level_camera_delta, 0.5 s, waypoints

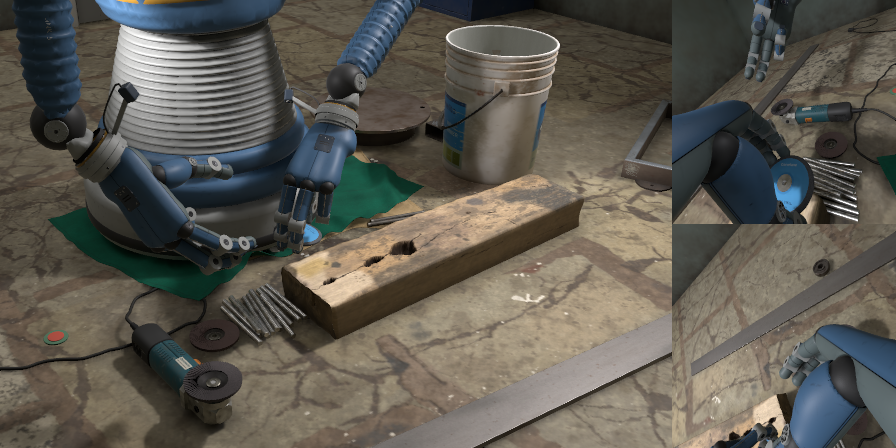R -174 641 1189, 68 37 64, 27 68 -68, 113, tips 27 6 199, 41 144 200, 11 146 200, -19 65 105. L -65 794 1392, -13 99 -5, 23 8 97, 93, tips 27 -16 198, 42 -134 200, 11 -135 200, -18 -68 91. Camera 976, 1 49 87, 100 -1 0

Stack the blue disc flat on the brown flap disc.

R506498512503502498503t500498499i500502500m500500500r500500502 L521449495485484547485t501488500i500508500m500506499r500500500
